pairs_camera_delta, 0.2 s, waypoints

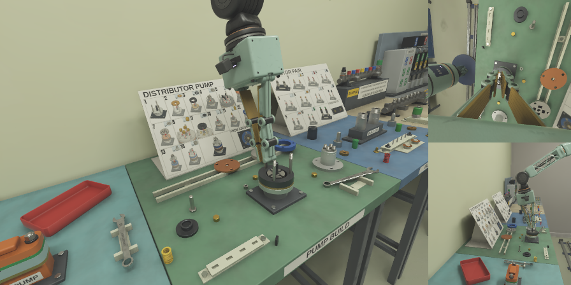R 120 21 488, 21 96 16, -45 -4 89, 8. Base. Camera 344, -9 -92 -37

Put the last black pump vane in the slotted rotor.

position x=-3 y=-18 z=-19 rotation rx=+1.3 ry=-2.3 rz=-1.3 grip=+1 | base forward=+0 left=+0 turn_left=+0.0
